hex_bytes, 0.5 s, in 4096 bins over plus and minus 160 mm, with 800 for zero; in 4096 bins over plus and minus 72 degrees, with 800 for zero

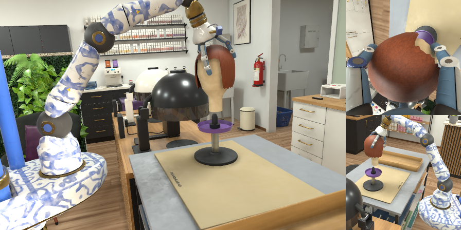R 157 29 935, 38 91 20, -93 37 9, 130, tips 0 -70 149, 63 35 149, -67 39 147. Base. Camera 433, -1 23 97, 100 6 0

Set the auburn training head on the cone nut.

7688688377FD8047F431C8008008008008008007F2807800800800800
